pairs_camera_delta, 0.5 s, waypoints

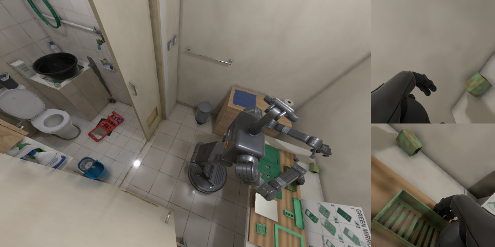R 912 472 1068, -9 53 84, 93 34 -12, 74, tips 16 -1 125, 21 89 125, 4 87 125, -12 86 122, -27 85 110. L 1090 240 1022, 37 30 88, -85 -28 45, 60, tips 15 -12 124, 24 -87 126, 6 -87 125, -10 -40 66, -21 -39 59. Base. Camera 1964, 9 -53 -84

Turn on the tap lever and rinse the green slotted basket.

R: position x=+2 y=-11 z=-18 rotation rx=-0.1 ry=+0.2 rz=-0.2 grip=-20 thumb thumb_x=+0 thumb_y=+30 thumb_z=-2 index index_x=+0 index_y=-16 index_z=-1 middle middle_x=+0 middle_y=-7 middle_z=-1 ring ring_x=+0 ring_y=-4 ring_z=+0 little little_x=-1 little_y=+5 little_z=-2 | L: position x=+10 y=+13 z=+8 rotation rx=+3.8 ry=+0.3 rz=-1.2 grip=+3 thumb thumb_x=+0 thumb_y=+5 thumb_z=+0 index index_x=+0 index_y=+1 index_z=+0 middle middle_x=+0 middle_y=+1 middle_z=+0 ring ring_x=-1 ring_y=+0 ring_z=+1 little little_x=+1 little_y=+0 little_z=+1 | base forward=+0 left=+0 turn_left=+0.0
